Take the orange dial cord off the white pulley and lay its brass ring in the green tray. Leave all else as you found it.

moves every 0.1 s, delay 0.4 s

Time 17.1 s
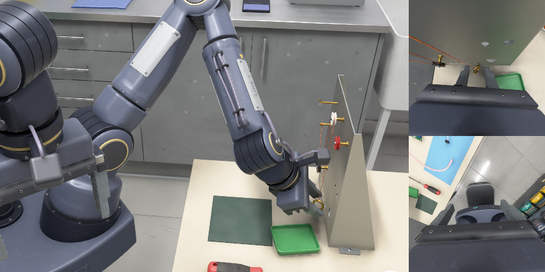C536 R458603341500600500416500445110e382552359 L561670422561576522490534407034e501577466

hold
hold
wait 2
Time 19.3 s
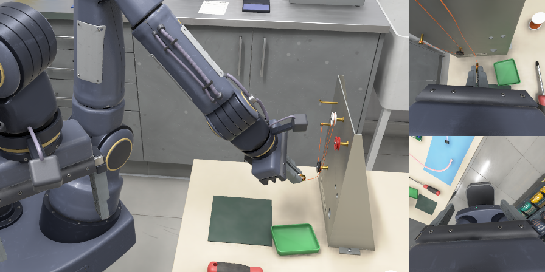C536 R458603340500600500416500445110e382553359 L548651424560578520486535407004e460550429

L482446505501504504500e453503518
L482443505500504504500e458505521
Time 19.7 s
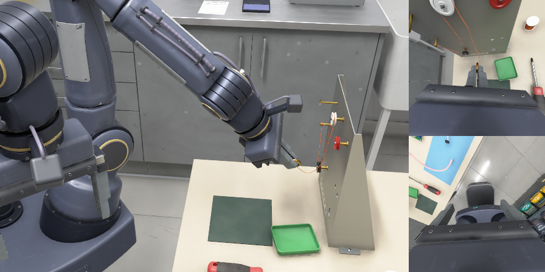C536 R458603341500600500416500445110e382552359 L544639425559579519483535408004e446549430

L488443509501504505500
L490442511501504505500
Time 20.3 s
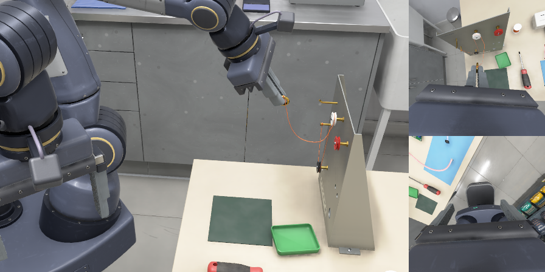C536 R458603341500600500416500445110e382552359 L536604429553584513471533410004e429553441

L498483508
hold
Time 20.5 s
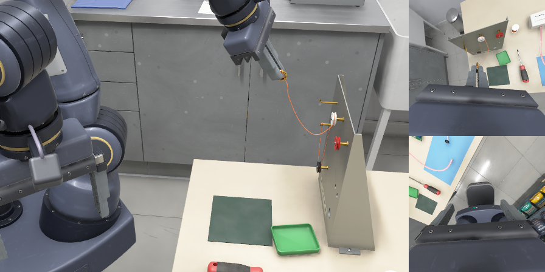C536 R458603341500600500416500445110e382552359 L534593431552585513468533411004e428553442

hold
hold
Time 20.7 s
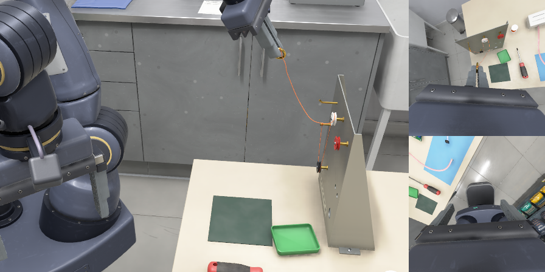C536 R458603341500600500416500445110e382552359 L534587433550586512465532412004e429553444

hold
hold
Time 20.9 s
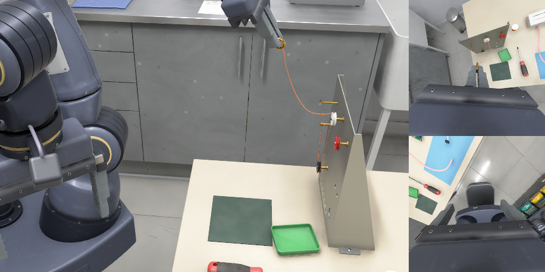C536 R458603341500600500416500445110e382552359 L534585434550586512465533412004e430553444

hold
L501508496500501500500
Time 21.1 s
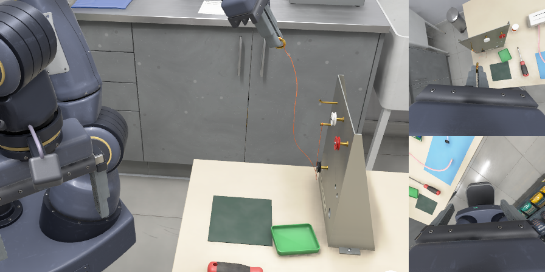C536 R458603341500600500416500445110e382552359 L534585434550586512465533412004e430553444

L503519491501502501500e503499496
L506534485502502502500
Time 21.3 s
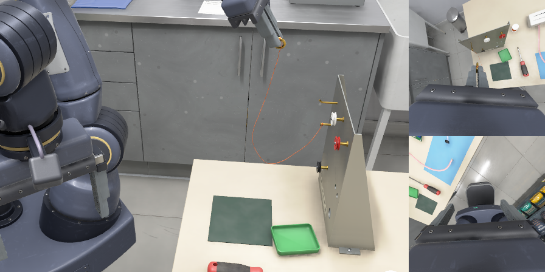C536 R458603341500600500416500445110e382552359 L534585434550586512465533412004e430553444

L509544482502503503500
L510550480502504503500
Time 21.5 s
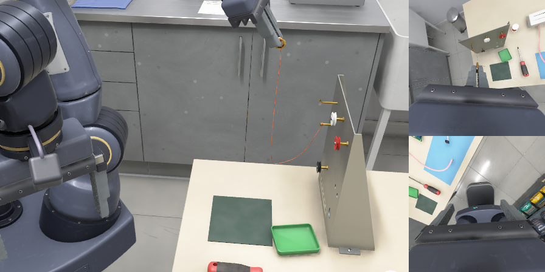C536 R458603341500600500416500445110e382552359 L534586434550586512465533412004e430553444

L510551479502504503500
L509551479502503503500
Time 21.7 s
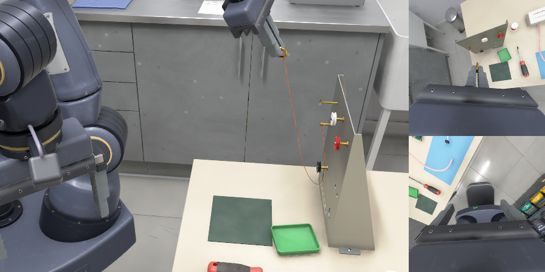C536 R458603341500600500416500445110e382552359 L535593431549586513463534413004e431552442

L509552479502503504500
L509553479502504504500
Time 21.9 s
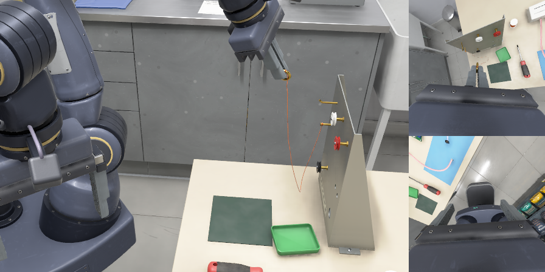C536 R458603341500600500416500445110e382552359 L538603427547587513460534415004e435552442

L509553480501504503500
L509554481501504503500
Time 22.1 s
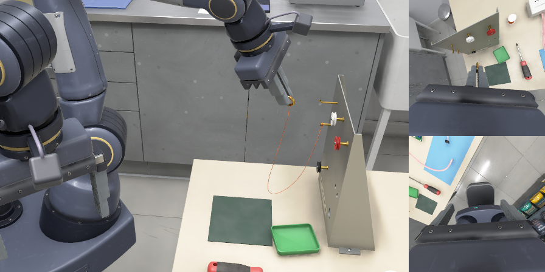C536 R458603341500600500416500445110e382552359 L540614422545588514457535416004e441551442

L508554483502503503500
L507554484502503503500
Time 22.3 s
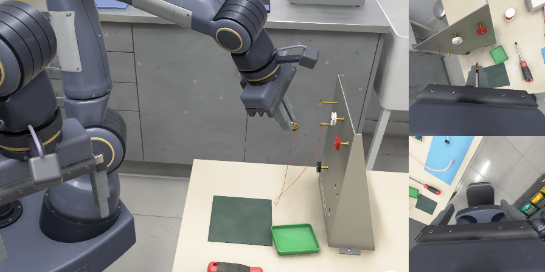C536 R458603341500600500416500445110e382552359 L542625418543589514454535418004e449550443

L506555485502504503500
L505552488502503503500
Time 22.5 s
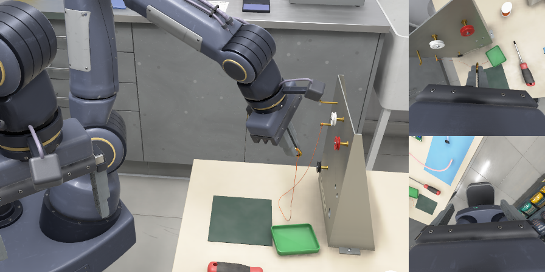C536 R458603341500600500416500445110e382552359 L544636414541590514451534420004e459551443

L503546491501502502500e550524505
L501536495
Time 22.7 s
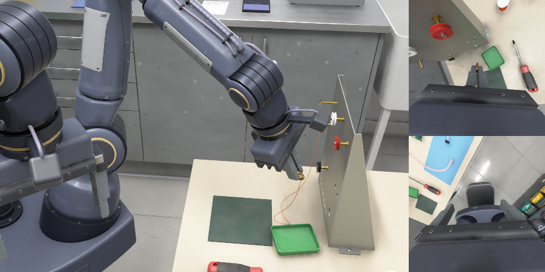C536 R458603341500600500416500445110e382552359 L546647411539591515449534421004e471554445

L499524498500501500500
L498511499
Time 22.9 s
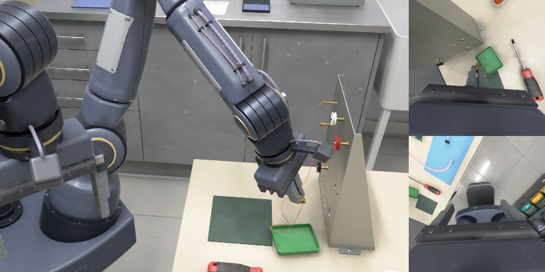C536 R458603341500600500416500445110e382552359 L547659408537592515446534423004e484558447

hold
hold
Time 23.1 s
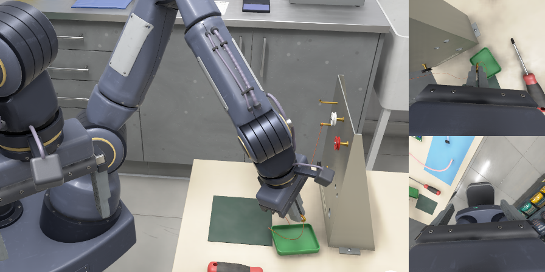C536 R458603341500600500416500445110e382553359 L548667407536592515445534424004e492563447

L499499501
hold
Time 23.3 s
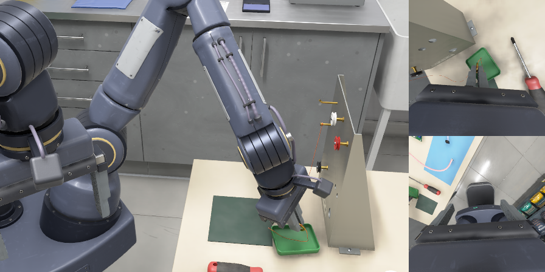C536 R458603341500600500416500445110e382552359 L548670406536592515445534424004e494564447

hold
L499504500
L499510500
L499512500
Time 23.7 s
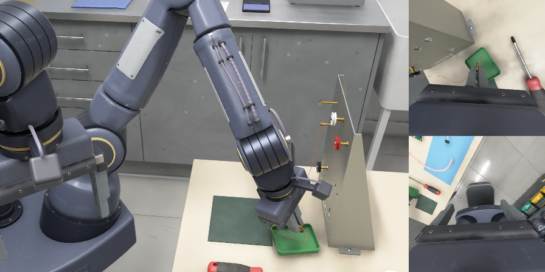C536 R458603341500600500416500445110e382553359 L548670407536592515445534424004e495564447

L499509500
L498505500
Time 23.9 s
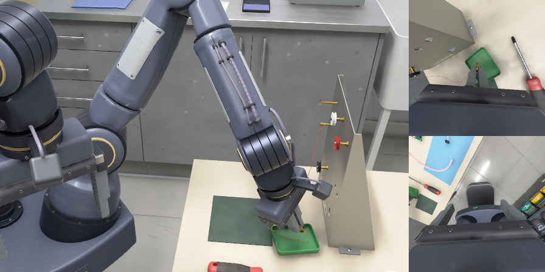C536 R458603341500600500416500445110e382552359 L548671407536592515445534424004e495565447

hold
hold
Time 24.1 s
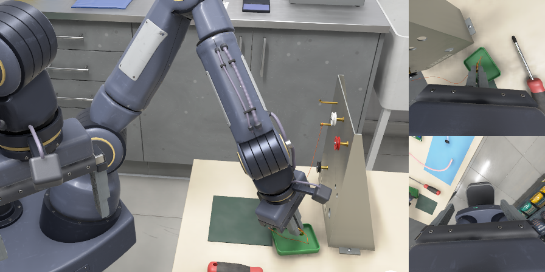C536 R458603341500600500416500445110e382553359 L548674407536592515445534424004e497566447

hold
L499499501500500500520
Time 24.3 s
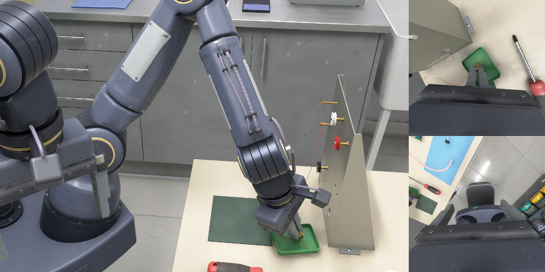C536 R458603341500600500416500445110e382553359 L548675407536592515445534424004e498567447

hold
hold
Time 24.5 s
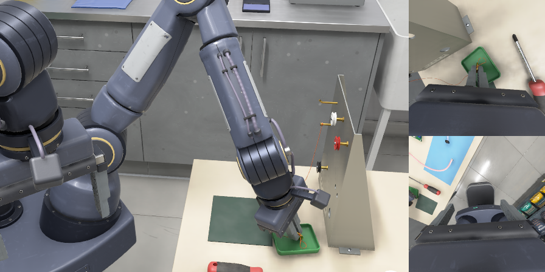C536 R458603341500600500416500445110e382552359 L548675407536592515445534424004e498567447

hold
hold
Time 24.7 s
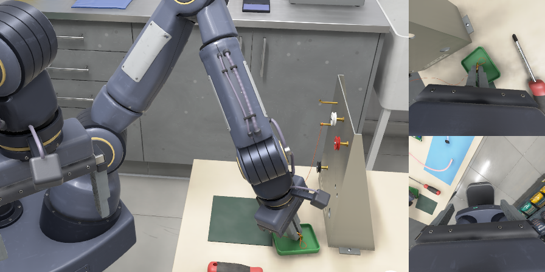C536 R458603341500600500416500445110e382552359 L548675407536592515445534424004e498567447

hold
L499497499
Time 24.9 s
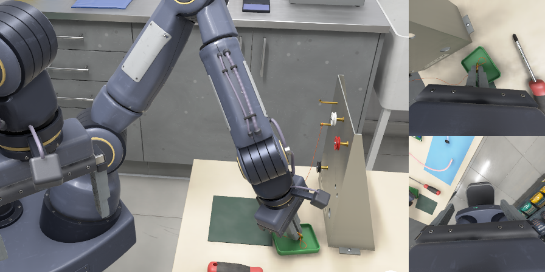C536 R458603341500600500416500445110e382552359 L548675407536592515445534424018e498567447

L497493498
L495487496500500499505
